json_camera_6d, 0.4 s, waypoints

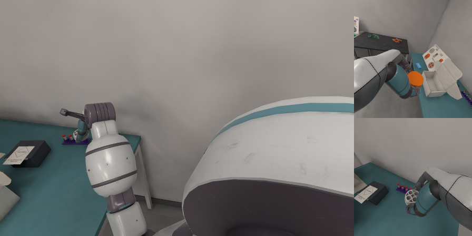R -421 67 735, -56 71 43, -20 -62 76, 32, tips 22 22 153, 22 93 154, 9 55 79. L -638 278 122, 3 9 100, 100 1 -3, 31, tips 21 -22 153, 22 -92 154, 9 -55 79. Base. Head -59 40. Camera 689, 0 -77 -64
{"right": {"position": [-0.421, 0.067, 0.735], "rotation": [-0.807, -0.337, -0.486, -0.198, -0.621, 0.759], "gripper": 0.032, "thumb": [0.022, 0.022, 0.153], "index": [0.022, 0.093, 0.154], "middle": [0.009, 0.055, 0.079]}, "left": {"position": [-0.638, 0.278, 0.122], "rotation": [0.016, -0.995, 0.094, 0.999, 0.014, -0.029], "gripper": 0.031, "thumb": [0.021, -0.022, 0.153], "index": [0.022, -0.092, 0.154], "middle": [0.009, -0.055, 0.079]}, "base": [0.000, 0.000, 0.000], "head": [-1.023, 0.691]}

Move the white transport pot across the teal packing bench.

{"right": {"position": [-0.467, 0.089, 0.708], "rotation": [-0.791, -0.297, -0.534, -0.274, -0.609, 0.744], "gripper": 0.017, "thumb": [0.024, 0.056, 0.145], "index": [0.027, 0.059, 0.145], "middle": [0.009, 0.055, 0.079]}, "left": {"position": [-0.638, 0.278, 0.122], "rotation": [0.016, -0.996, 0.092, 0.999, 0.014, -0.029], "gripper": 0.016, "thumb": [0.024, -0.056, 0.144], "index": [0.027, -0.059, 0.145], "middle": [0.009, -0.055, 0.079]}, "base": [-0.001, 0.001, -0.066], "head": [-1.022, 0.692]}
